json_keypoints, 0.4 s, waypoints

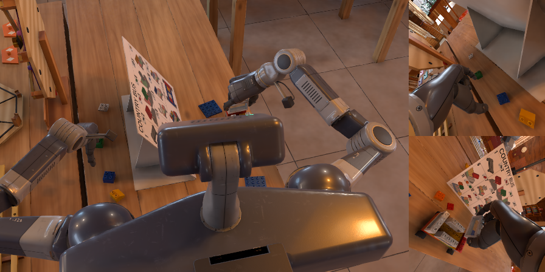R 559 -188 170, 35 3 -94, -7 100 0, 39, tips 15 10 125, 15 82 125, 6 45 63, -10 43 56, -22 41 51. L 523 258 112, 0 0 -100, -98 18 0, 48, tips 15 -3 124, 15 -90 125, 6 -43 74, -10 -40 66, -21 -39 59. Base. Camera -319 101 1129, 63 -13 -77, -21 -98 0
{"right": {"points": [516.4, -191.4, 282.5, 560.6, -217.3, 170.1, 556.5, -158.6, 170.3], "thumb": [14.8, 9.8, 124.5], "index": [15.3, 82.1, 125.3], "middle": [6.4, 45.2, 62.6], "ring": [-10.4, 42.7, 55.7], "little": [-22.0, 41.5, 50.6]}, "left": {"points": [522.9, 258.0, 232.2, 489.3, 264.2, 112.1, 556.6, 252.2, 112.2], "thumb": [15.1, -3.2, 124.5], "index": [14.9, -90.0, 125.3], "middle": [6.3, -43.2, 74.0], "ring": [-9.8, -40.3, 65.5], "little": [-21.1, -38.9, 59.4]}, "base": [0.0, 0.0, 0.000]}

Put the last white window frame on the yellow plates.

{"right": {"points": [568.1, -210.5, 252.1, 611.7, -231.3, 140.1, 610.8, -187.6, 140.2], "thumb": [16.7, 36.6, 120.4], "index": [17.8, 54.8, 120.2], "middle": [6.5, 44.4, 63.3], "ring": [-10.6, 43.0, 55.7], "little": [-21.3, 40.6, 51.1]}, "left": {"points": [523.3, 258.6, 232.1, 489.0, 264.4, 112.2, 556.8, 252.7, 112.0], "thumb": [15.1, -3.4, 124.5], "index": [14.9, -90.2, 125.3], "middle": [6.4, -43.2, 72.4], "ring": [-9.9, -41.3, 64.6], "little": [-20.5, -39.0, 58.6]}}
